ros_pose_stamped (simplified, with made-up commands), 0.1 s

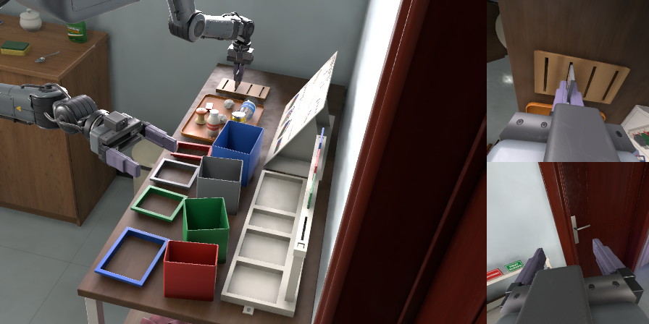R 438 -246 1195, 100 0 -4, 0 -100 0, 94. L 9 727 838, 0 0 -100, 94 33 0, 9. Base. Camera 994 -856 1797, -40 70 -59, 83 56 9
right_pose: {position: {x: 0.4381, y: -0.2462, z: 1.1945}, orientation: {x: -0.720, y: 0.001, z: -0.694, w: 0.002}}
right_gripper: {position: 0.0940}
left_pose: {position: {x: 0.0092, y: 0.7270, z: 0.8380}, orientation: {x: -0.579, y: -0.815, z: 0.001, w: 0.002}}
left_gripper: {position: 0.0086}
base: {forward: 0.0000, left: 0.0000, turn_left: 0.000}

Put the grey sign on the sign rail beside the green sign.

right_pose: {position: {x: 0.4381, y: -0.2461, z: 1.1945}, orientation: {x: -0.720, y: 0.001, z: -0.694, w: 0.002}}
left_pose: {position: {x: 0.0092, y: 0.7268, z: 0.8405}, orientation: {x: -0.579, y: -0.816, z: 0.002, w: 0.001}}
left_gripper: {position: 0.0000}
